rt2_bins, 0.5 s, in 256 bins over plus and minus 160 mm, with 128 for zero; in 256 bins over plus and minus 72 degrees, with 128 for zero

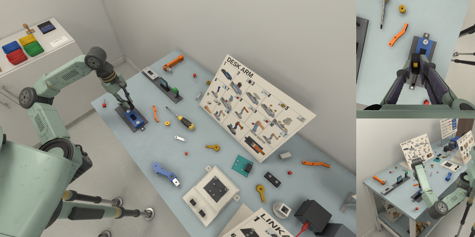R 576 -66 120, -10 -27 -96, -95 31 2, 19. Base. Camera 177 -476 795, 47 18 -86, 27 -96 -5

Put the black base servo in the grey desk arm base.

0 107 118 106 124 128 108 253 128 128 128
